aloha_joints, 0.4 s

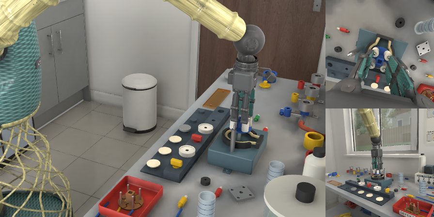R joints 131 10 4 75 -11 -56 26, 902 -300 148, 1 1 -100, -42 -91 -1, 42. Torso joints 554. Camera 680 -1482 747, -1 90 -45, 100 2 1
[2.294, 0.170, 0.073, 1.314, -0.195, -0.978, 0.459, 0.37, 0.554]

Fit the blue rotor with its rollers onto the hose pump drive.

[2.284, 0.170, 0.072, 1.319, -0.195, -0.962, 0.459, 0.32, 0.554]
